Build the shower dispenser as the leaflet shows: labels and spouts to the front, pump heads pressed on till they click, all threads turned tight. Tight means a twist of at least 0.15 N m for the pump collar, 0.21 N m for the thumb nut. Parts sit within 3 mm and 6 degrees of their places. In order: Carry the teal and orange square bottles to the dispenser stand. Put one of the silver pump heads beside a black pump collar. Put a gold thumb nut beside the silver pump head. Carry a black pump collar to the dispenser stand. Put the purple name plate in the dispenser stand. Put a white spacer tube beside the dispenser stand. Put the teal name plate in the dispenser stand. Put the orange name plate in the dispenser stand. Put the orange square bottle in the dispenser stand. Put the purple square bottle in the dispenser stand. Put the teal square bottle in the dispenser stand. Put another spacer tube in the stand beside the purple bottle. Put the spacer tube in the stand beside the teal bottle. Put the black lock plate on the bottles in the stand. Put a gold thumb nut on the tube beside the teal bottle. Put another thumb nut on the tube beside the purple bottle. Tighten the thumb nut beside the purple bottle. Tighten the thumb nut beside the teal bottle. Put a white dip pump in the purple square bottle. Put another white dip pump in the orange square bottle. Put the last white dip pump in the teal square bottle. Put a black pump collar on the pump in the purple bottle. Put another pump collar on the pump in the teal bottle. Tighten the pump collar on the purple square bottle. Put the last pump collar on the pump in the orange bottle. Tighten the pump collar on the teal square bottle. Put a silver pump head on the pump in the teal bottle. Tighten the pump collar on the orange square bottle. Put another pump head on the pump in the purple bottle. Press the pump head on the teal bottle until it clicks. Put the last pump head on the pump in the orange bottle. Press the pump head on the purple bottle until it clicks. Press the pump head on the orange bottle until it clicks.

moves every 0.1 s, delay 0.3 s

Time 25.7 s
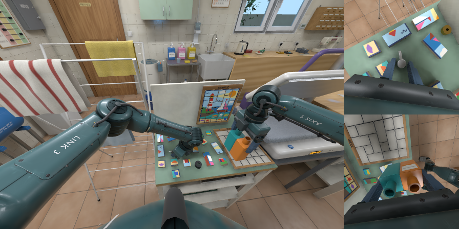C539 R573602326500600500521500402095e625555271 L505641338466591525558500582032e461553308 E501539

hold
hold
hold
hold
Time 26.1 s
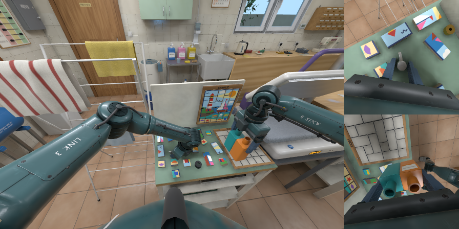C539 R573602326500600500521500402095e625555271 L505642338465591525558500582029e461554308 E501539

hold
L500497500500500500490
L500493501500501500500
L499484507499507499500
L498477513498513499500
L496479522499517499500
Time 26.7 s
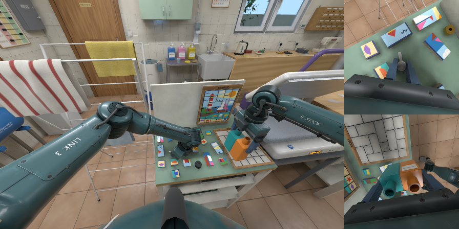C539 R573602326500600500521500402095e625555271 L505641338465591524558500582022e461554308 E501539

L494486529499518499500
L493491533499518499500e486493502
L492494534500517499500e490495502
L492498534500518499500e490497501
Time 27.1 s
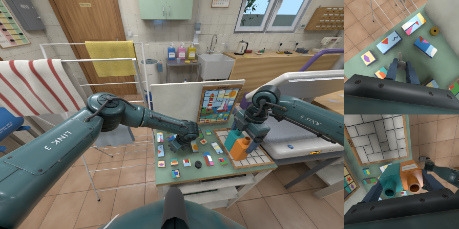C539 R573602326500600500521500402095e625555271 L504633344471591529571500571022e456548310 E501539

L492500534500518500500
L492500534501518500500
L493501534502518500500
L493502532502517501500
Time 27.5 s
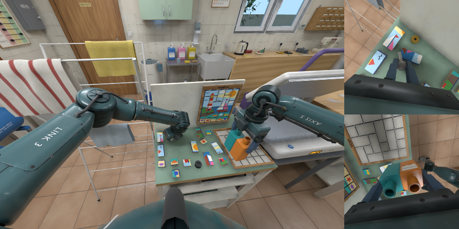C539 R573602326500600500521500402095e625555271 L501630357479592534585500552022e451545311 E501539

L494502527502514501500
L497501515502508501500
L499500505501503500500
hold
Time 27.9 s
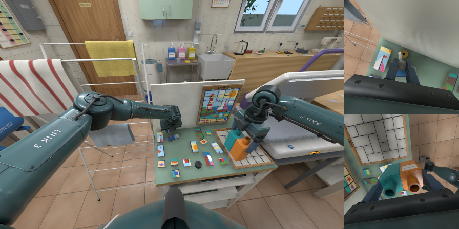C539 R573602326500600500521500402095e625555271 L497631373490591540597500525022e449549311 E501539

hold
L501498494
L504496486499501500500
L515497476499507500500e497489501
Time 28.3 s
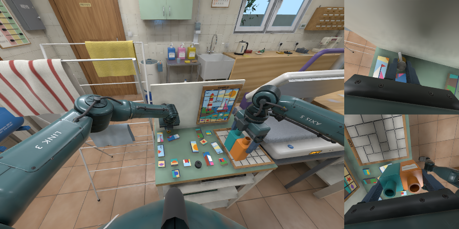C539 R573602326500600500521500402095e625555271 L496631378493590542599500517022e448550311 E501539

L527500468498514500500e502491501
L533501464498517500500e504491500
L534501464498518500500
L533501464498518500500
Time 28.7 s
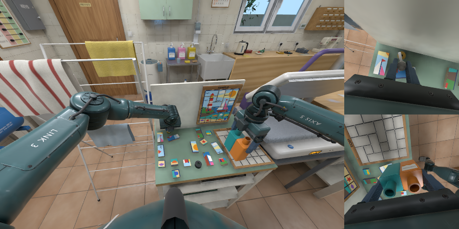C539 R573602326500600500521500402095e625555271 L499630372495591542599500513022e447547311 E501539

L534500464499518500500
L533500464500518500500
L533500463500518499500e513496499
Re500502500 L533500464500517499500
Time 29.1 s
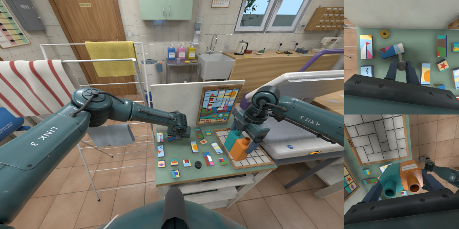C539 R573602326500600500521500402095e625555271 L514631356505592539599500486022e449545311 E501539

L533500464501517499500
L531500467501516499500
L526500472501514499500
L516501482501508499500
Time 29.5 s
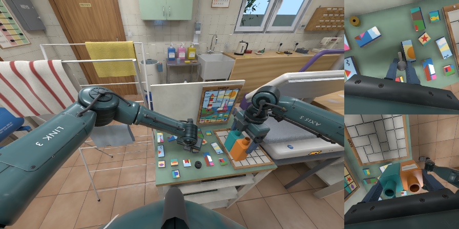C539 R573602326500600500521500402095e625556271 L528631340516592537592500460022e455544310 E501539

L505500494
L500500500500501500500
hold
hold
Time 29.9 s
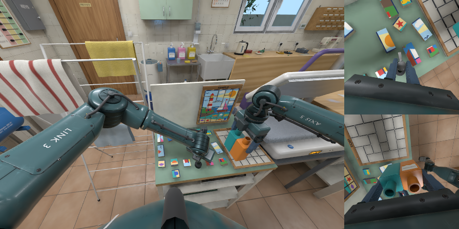C539 R573602326500600500521500402095e625556271 L539631329524591535583500444022e460545309 E501539

L495509492e500502500
L491518484e499507500
L493517488e499508500
L497511496e502506499
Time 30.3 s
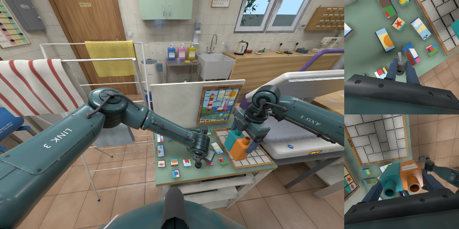C539 R573602326500600500521500402095e625556271 L539631328524591534582500443022e460545309 E501539

Le503502499
L500502500
hold
hold
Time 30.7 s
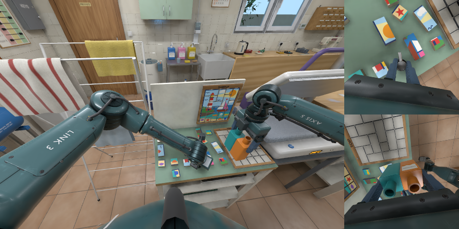C539 R573601326500600500521500402095e625555271 L536636324524591535582500443022e460546309 E501539

L500501500499500500513
hold
hold
hold
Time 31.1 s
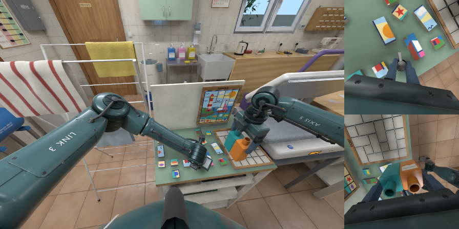C539 R573603326500600500521500402095e625556271 L537638324525590535582500443022e460548309 E501539

L500498499
L497488495
L493478494500499500504
L489473505500493501500
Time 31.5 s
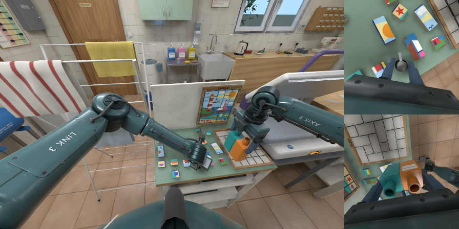C539 R573603326500600500521500402095e625556271 L537639324525591534582500443035e460548309 E501539

L484474518498487501500
L479482528498484501500
L475491535498483501500e487492501
L473498538499483501500
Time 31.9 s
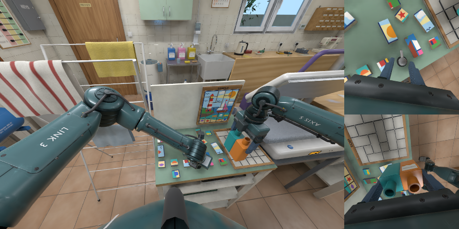C539 R573603326500600500521500402095e625556271 L534631324523591535584500446039e457543310 E501539

L473500538499484501500
L473502538500483501500
L473504537500483500500
L473505537501483500500e495507501
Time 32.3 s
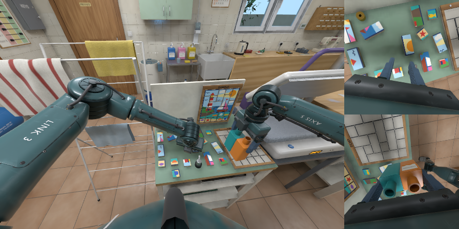C539 R573602326500600500521500402095e625556271 L525624335514592537594499466039e451538311 E501539

L473506537501484501500e499507500
L473507536502484501500e501509500
L474506536502484500500e502511500
L476505533502485500500e503509499
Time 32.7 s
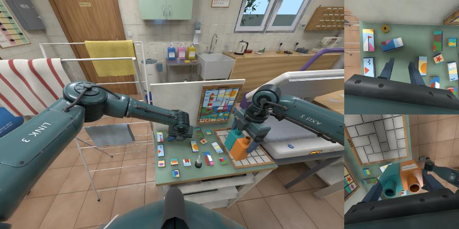C539 R573602326500600500521500402095e625555271 L512626354503592539600500494039e447541311 E501539

L479505528503487500500
L489503516502492500500
L497501506
hold
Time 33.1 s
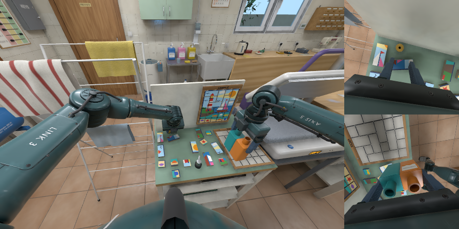C539 R573602326500600500521500402095e625556271 L500629370493591540598500518039e448546311 E501539

hold
L499515507
L498529514
L498530513
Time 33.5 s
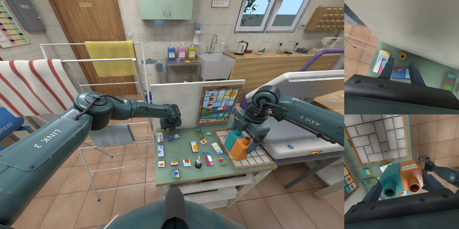C539 R573602326500600500521500402095e625556271 L497630374490591541597500525039e449548311 E501539

L498521509
L499511504
hold
hold
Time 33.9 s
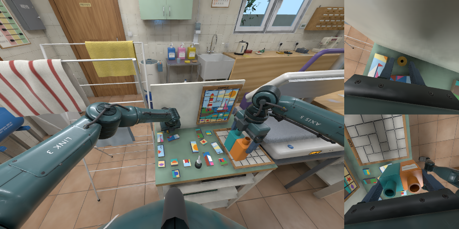C539 R573602326500600500521500402095e625556271 L497639378490591540597500525039e453557309 E501539

L500500500500501500478
hold
hold
hold
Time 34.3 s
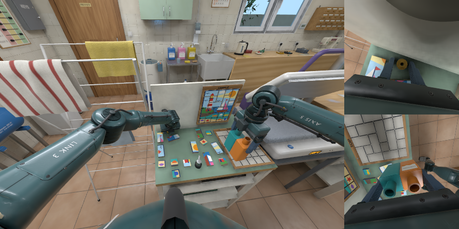C539 R573602326500600500521500402095e625556271 L497642379490591541597500525039e455559308 E501539

hold
hold
L501494497
L502486494
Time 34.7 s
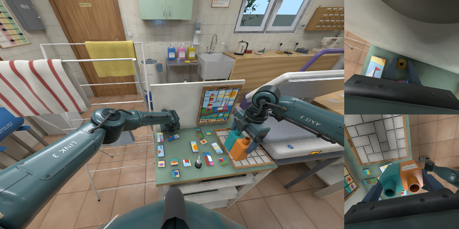C539 R573602326500600500521500402095e625556271 L496642379490591541597500524027e455559308 E501539

L506473490499506500500e486475506
L511465485498513500500e483469507
L518468476498516500500e485472505
L525477469498516500500e491478502
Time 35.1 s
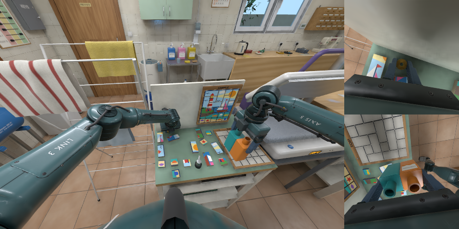C539 R573602326500600500521500402095e625556271 L497638377491591541597500523026e453557309 E501539

L529485464498516500500e498482501
L530491462498516500500
L530495461499517500500
L530498461500517499500
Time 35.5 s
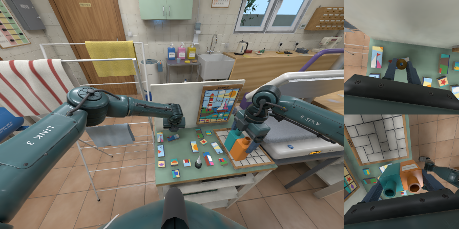C539 R573602326500600500521500402095e625556271 L506625366500592540600500499026e447545311 E501539

L531500461500516499500
L531501461500516499500e513495499
L531502462501516499500
L530503462501516499500
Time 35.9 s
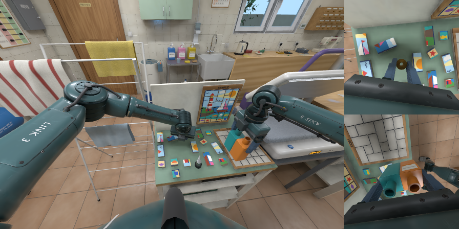C539 R573602326500600500521500402095e625556271 L519624349510592538597500474026e448541311 E501539

L527504464501515499500
L523504470501513499500
L514502482501508499500
hold
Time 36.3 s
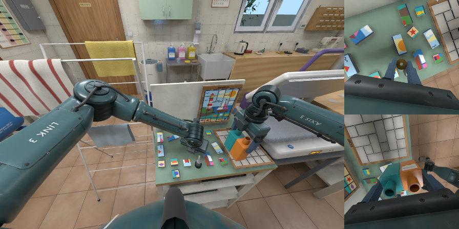C539 R573602326500600500521500402095e625556271 L532625332520591535588500452026e454540310 E501539

L500500500
hold
L500502499
L498510495e503503500
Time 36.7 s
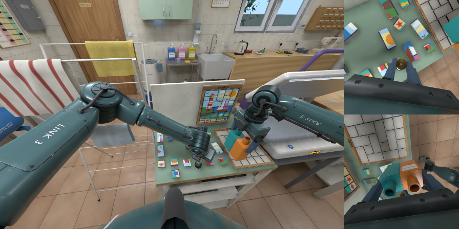C539 R573602326500600500521500402095e625556271 L537625326524591535582499443026e457541310 E501539

L496518491
L496517492
L498511497500500500517
L499505500
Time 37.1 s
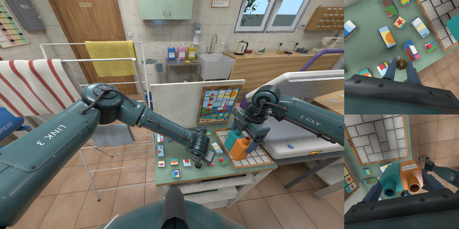C539 R573602326500600500521500402095e625556271 L537629325524591535583500444026e458542310 E501539

hold
hold
L500502500
L500510500
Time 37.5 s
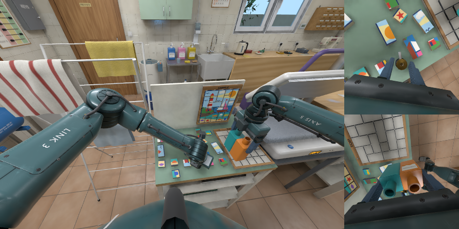C539 R573602326500600500521500402095e625556271 L536633323524591535583499444043e458545310 E501539

L500519499
L500522500
L500519500e505510498
L500510500e504504499
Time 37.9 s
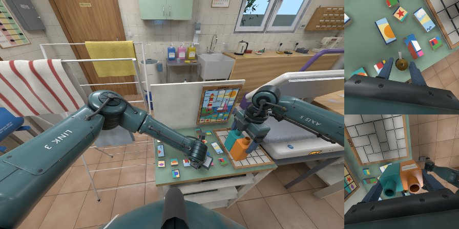C539 R573602326500600500521500402095e625556271 L536636323524591535583500444043e459546310 E501539

L501503499
hold
L500500500500500500480
hold
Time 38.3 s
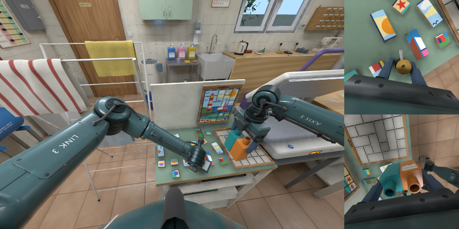C539 R573602326500600500521500402095e625555271 L536642323524591535583500444043e460551309 E501539

hold
hold
hold
hold
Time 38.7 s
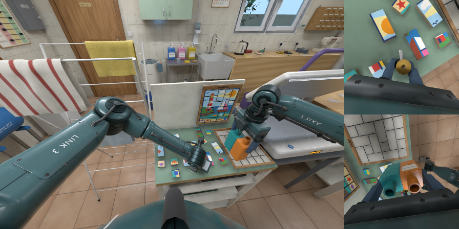C539 R573602326500600500521500402095e625555271 L536642323524591535583500444033e460551309 E501539

L500496500
L498489500500499501500
L491474499499494501500
R498498499500499500500 L483460497498488500500
R487490497500493500500e500500502 L474455496498485500500e479467504
R474480494500487500500e491497514 L469457495499485501500e478466501
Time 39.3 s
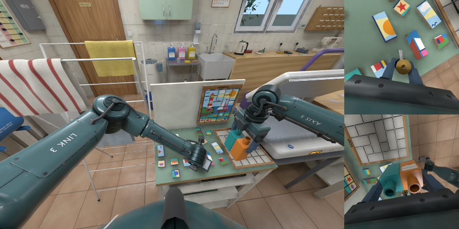C539 R573602326500600500521500402095e625555271 L535638323523591535584500445033e460550309 E501539

R465474492500484499500 L465458494499484501500e473470500
R462472491500482500500e485489524 L463460493499484501500e472470498
R462471491500482500500e486477523 L461461493500484501500
R462471490500482500500e484473523 L461462493500484501500
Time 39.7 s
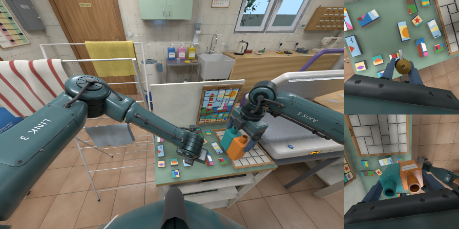C539 R566596325500600500533500406095e623555274 L524620321515592537593499464033e451537311 E501539

R462471490500482501500e480472523 L461462493500485500500
R462471491500481501500 L460463493500485500500
R462472491500481500500e475471521 L459463493501484501500
R463472491500482500500e474464518 L460464493502484501500
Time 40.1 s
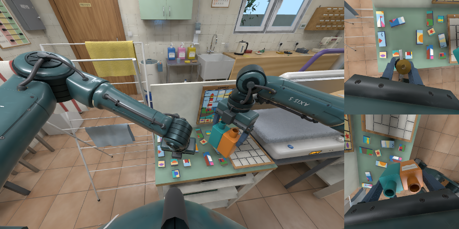C539 R551586321500600500555500416095e616547285 L509605318506592539599500484033e438524309 E501539

R466473491500484501500e475468514 L462467493502486500500
R471478492500486501500e477479512 L468472494501488500500
R482487496500492500500 L481483497500492501500
L494494499
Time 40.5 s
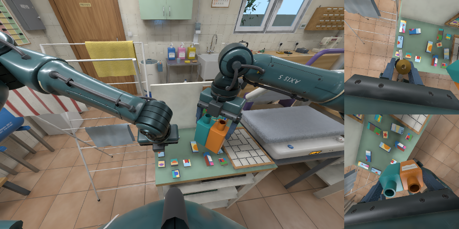C539 R533572316500600500578500438095e605534294 L490587315496591541600500510033e423514302 E501539

R501500500
hold
hold
hold
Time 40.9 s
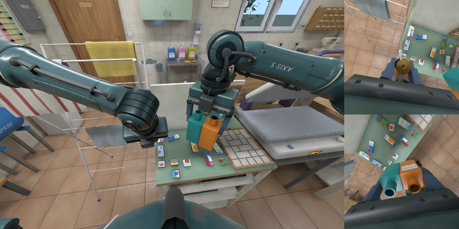C539 R527567315500600500584500446095e599529297 L483582313492591541598500519033e415510298 E501539

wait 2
B500500501
B500501503
B500502505
B499502508
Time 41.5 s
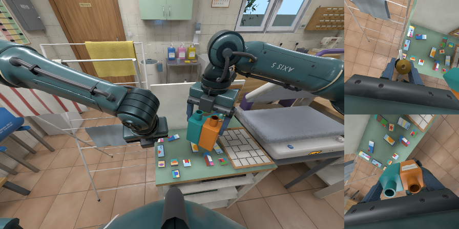C539 R527567315500600500584500445095e599529297 L483582313492591541598500519033e415510298 E501539

B499503510
B499503512
B499504514
B498504516
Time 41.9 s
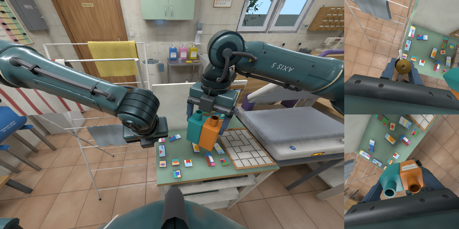C539 R527567315500600500584500445095e599529297 L483582313492591541598500519033e416510298 E501539

B498505516
B498505516
B499505516
B499505516
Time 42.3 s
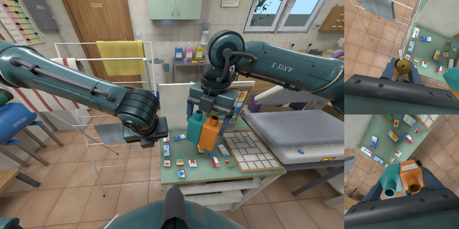C539 R527567315500600500584500445095e599529297 L483582313492591541598500519033e415510298 E501539

B499504515
B499504514
B499503512
B499503510
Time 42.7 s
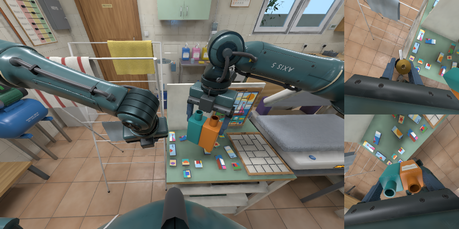C539 R527567315500600500584500445095e599529297 L483582313492591541598500519033e415510298 E501539

B499502508
B499502505
B500501502
B500500501
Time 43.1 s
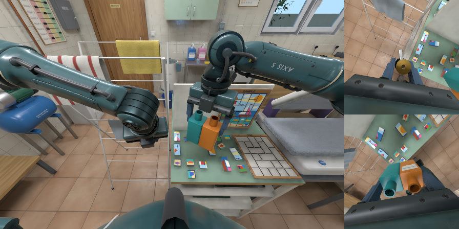C539 R527567315500600500584500445095e599529297 L483582313492591541598500519033e416510298 E501539

B500500503
B499502506
B499503509
B499503511
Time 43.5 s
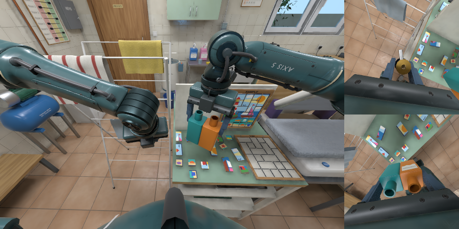C539 R527567315500600500584500445095e599529297 L483582313492591541598500519033e416510298 E501539

B499503512
B499504514
L500500500 B499505516
B498505516
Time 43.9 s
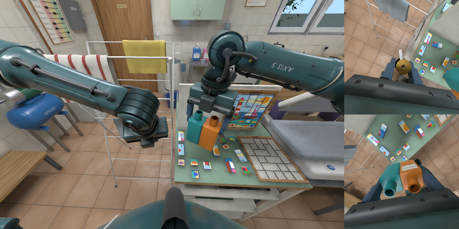C539 R527567315500600500584500445095e599529297 L483582313492591541598500519033e416510298 E501539

B498505516
B499505516
B499504516
B499504515
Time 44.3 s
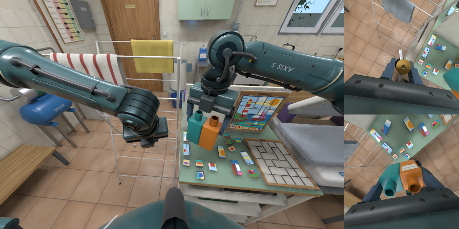C539 R527567315500600500584500445095e599529297 L483582313492591541598500519033e416510298 E501539

B498504514
B499504512
B499503510
B499502507
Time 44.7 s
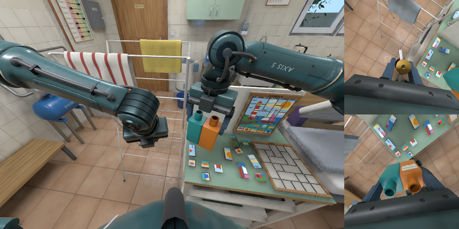C539 R527567315500600500584500445095e599529297 L483582313492591541598500519033e416510298 E501539

B500501504
hold
B500500502
B499501504
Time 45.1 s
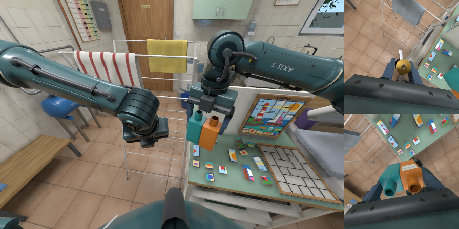C539 R527567315500600500584500445095e599529297 L483582313492591541598500519033e416510298 E501539

B499502506
B499503508
B499503511
B499504513
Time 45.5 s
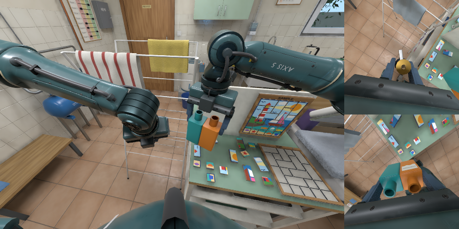C539 R527567315500600500584500445095e599529297 L483582313492591541598500519033e415510298 E501539

B499504515
B499504516
B498505516
B498505516
